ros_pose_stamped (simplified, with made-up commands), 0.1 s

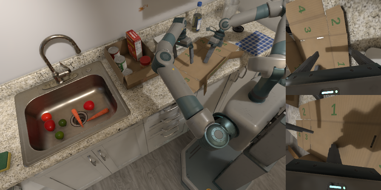R 477 -258 165, -4 52 -86, 7 -85 -52, 0. L 585 -146 187, -23 -2 -97, 97 8 -23, 128. Base. Camera -27 635 1113, 49 -33 -81, -64 -77 -8
right_pose: {position: {x: 0.4768, y: -0.2577, z: 0.1645}, orientation: {x: -0.962, y: -0.041, z: 0.010, w: 0.268}}
right_gripper: {position: 0.0000}
left_pose: {position: {x: 0.5851, y: -0.1463, z: 0.1869}, orientation: {x: -0.672, y: -0.731, z: 0.085, w: 0.077}}
left_gripper: {position: 0.1280}
base: {forward: 0.0000, left: 0.0000, turn_left: 0.000}

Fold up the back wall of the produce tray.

right_pose: {position: {x: 0.4764, y: -0.2590, z: 0.1466}, orientation: {x: -0.965, y: -0.040, z: 0.011, w: 0.259}}
right_gripper: {position: 0.0001}
left_pose: {position: {x: 0.5709, y: -0.1492, z: 0.2085}, orientation: {x: -0.672, y: -0.730, z: 0.091, w: 0.086}}
base: {forward: -0.0001, left: 0.0000, turn_left: 0.000}
